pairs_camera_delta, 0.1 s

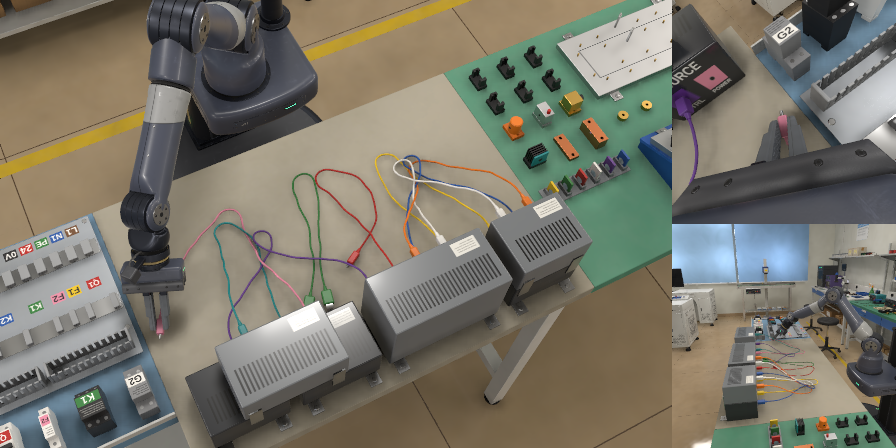R -333 185 1565, 4 93 36, -100 6 -5, 13. Base. Camera 1503, 2 -48 -88

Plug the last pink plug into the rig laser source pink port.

position x=+15 y=-2 z=-26 rotation rx=+0.2 ry=-2.5 rz=-4.7 grip=-13 | base forward=+0 left=+0 turn_left=+0.0
